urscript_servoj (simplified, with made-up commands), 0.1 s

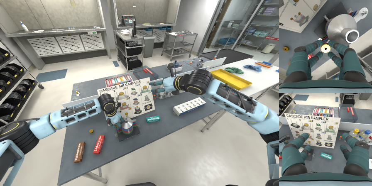R joints 55 62 -46 128 54 -63 126, 542 -159 381, 74 35 -57, 42 -91 0, 83, tips 19 -50 131, 19 49 131, -19 49 131, -19 -49 131. L joints 67 36 -83 99 71 -82 126, 460 105 138, 2 -7 -100, -45 -89 5, 13, tips 18 15 131, 19 -15 131, -19 -15 131, -19 14 131. Torso joints 842. Base. Camera 137 -9 698, 73 -7 -68, -10 -100 0
right: servoj([0.9625, 1.0755, -0.8073, 2.2302, 0.9340, -1.0990, 2.2057])
right: rq_move(67)
right: set_thumb([0.019, -0.050, 0.131])
right: set_index([0.019, 0.049, 0.131])
right: set_middle([-0.019, 0.049, 0.131])
right: set_ring([-0.019, -0.049, 0.131])
left: servoj([1.1623, 0.6364, -1.4477, 1.7357, 1.2384, -1.4332, 2.1968])
left: rq_move(226)
left: set_thumb([0.018, 0.015, 0.131])
left: set_index([0.019, -0.015, 0.131])
left: set_middle([-0.019, -0.015, 0.131])
left: set_ring([-0.019, 0.014, 0.131])
set_torso([0.842])
set_base([0.000, 0.000, 0.0000])

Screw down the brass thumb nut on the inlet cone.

right: servoj([0.9639, 1.0751, -0.8067, 2.2298, 0.9354, -1.1003, 2.2051])
right: set_thumb([0.019, -0.049, 0.131])
left: servoj([1.1198, 0.6338, -1.4167, 1.7307, 1.2070, -1.4399, 2.7546])
left: rq_move(242)
left: set_thumb([0.018, 0.009, 0.131])
left: set_index([0.019, -0.009, 0.131])
left: set_middle([-0.019, -0.009, 0.131])
left: set_ring([-0.019, 0.008, 0.131])
set_base([0.000, 0.000, 0.0001])
